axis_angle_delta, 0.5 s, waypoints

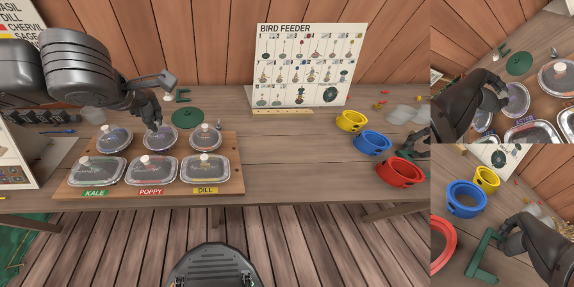R 421 -667 15, 0 0 -100, 100 -5 0, 9, tips 16 36 123, 23 60 125, 7 61 124, -10 42 56, -22 41 51. L 480 148 110, 1 0 -100, -100 -5 -1, 9, tips 15 -34 124, 24 -58 125, 6 -58 125, -10 -43 56, -22 -42 51. Base. Camera 176 -6 392, 63 -3 -78, -4 -100 1

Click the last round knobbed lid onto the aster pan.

right position: 0.0 0.0 0.0; gripper: 0.0; thumb: 0.2 1.6 -0.6; index: -0.1 -0.9 -0.3; middle: -0.1 -0.8 -0.3; ring: -0.1 0.0 0.0; little: 0.0 0.0 0.0
left position: 0.0 0.0 -0.8; rotation: 0.00 0.01 1.00 7.1; gripper: 0.0; thumb: 0.2 -2.0 -0.7; index: -0.2 1.2 -0.5; middle: 0.0 0.8 -0.3; ring: 0.0 0.1 0.0; little: 0.1 0.1 0.0
base: 0.0 0.0 0.0
